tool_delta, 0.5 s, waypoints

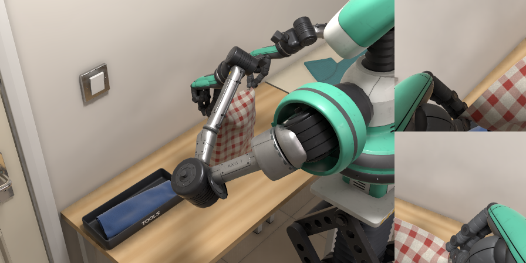R 135 955 1426, -29 91 -31, -72 1 70, 0, tips 16 42 122, 26 47 125, 5 40 122, -10 43 56, -22 42 51. L 2 952 1294, -15 98 -14, 67 0 -74, 0, tips 14 -40 125, 23 -50 125, 6 -48 125, -10 -43 56, -22 -42 51. Base. Camera 1227, -2 62 78, 100 3 0

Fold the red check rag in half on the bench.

R498464503511501505500t502514493i494490496m500496497r500500500l500500500 L503534503489500502501t504478491i498510496m499508496r500500500l500500500 B500500500
